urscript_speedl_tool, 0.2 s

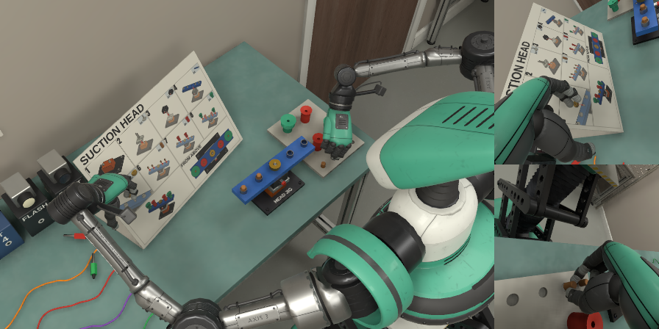R 229 1215 855, -17 98 -1, 6 0 -100, 0, tips 15 36 124, 16 57 125, 6 44 65, -10 41 57, -21 40 52. L -280 1047 588, 0 100 0, -29 0 -96, 65, tips 15 -7 125, 24 -87 126, 7 -87 125, -10 -41 66, -21 -39 59. Base. Camera 2099, 0 83 56, 100 1 0

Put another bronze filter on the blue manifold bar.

speedl(in_tool([-0.044, 0.008, -0.167, 0.05, 0.03, 0.32]), a=5) # right
rq_move(255) # right
set_thumb([0.000, 0.000, 0.000]) # right
set_index([0.000, 0.000, 0.000]) # right
set_middle([0.000, 0.000, 0.000]) # right
set_ring([0.000, 0.000, 0.000]) # right
set_little([0.000, 0.000, 0.000]) # right
speedl(in_tool([0.000, 0.000, 0.000, 0.00, 0.00, 0.00]), a=5) # left
rq_move(82) # left
set_thumb([0.000, 0.000, 0.000]) # left
set_index([0.000, 0.000, 0.000]) # left
set_middle([0.000, 0.000, 0.000]) # left
set_ring([0.000, 0.000, 0.000]) # left
set_little([0.000, 0.000, 0.000]) # left
set_base([0.000, 0.000, 0.00])
